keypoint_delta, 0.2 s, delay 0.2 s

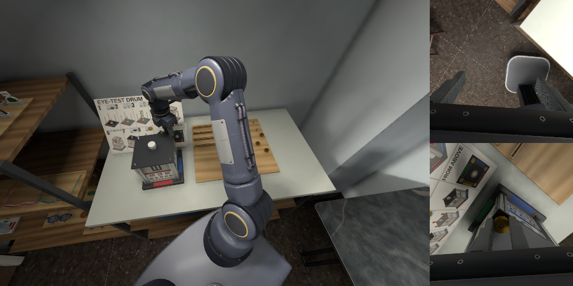R -211 559 499, 0 100 0, 78 0 -63, 23. L -548 428 36, 0 100 0, 74 0 67, 110. Base. Head -42 52. Camera 1602, 0 79 62, 100 0 0

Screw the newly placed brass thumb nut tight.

R500500500479500477522500524 L500500500 B500500500
